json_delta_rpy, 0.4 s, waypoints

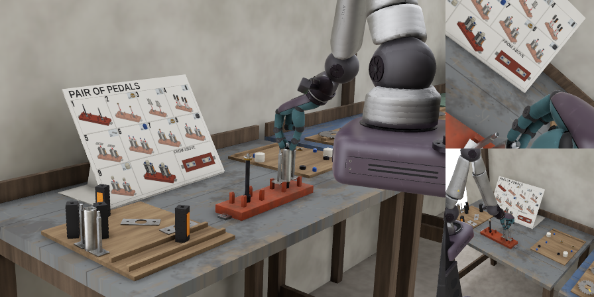R 342 -220 932, 7 -4 -100, 95 -30 8, 8, tips 14 34 125, 24 58 125, 6 57 125, -10 40 66, -21 39 60. Base. Camera -82 1117 1261, 40 -89 -24, -91 -41 1

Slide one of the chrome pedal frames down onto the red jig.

{"arm": {"position": {"x": -3.4, "y": 1.6, "z": -6.7}, "rotation": {"roll": 0.8, "pitch": 0.8, "yaw": -0.1}, "grip": 0.44, "thumb": {"thumb_x": 1.7, "thumb_y": -14.3, "thumb_z": -1.6}, "index": {"index_x": 0.5, "index_y": 18.5, "index_z": -1.0}, "middle": {"middle_x": 0.0, "middle_y": 27.4, "middle_z": 3.3}, "ring": {"ring_x": 0.3, "ring_y": 0.0, "ring_z": -0.1}, "little": {"little_x": -0.4, "little_y": -0.1, "little_z": 0.1}}, "base": {"forward": 0.0, "left": -0.1, "turn_left": 0.0}}
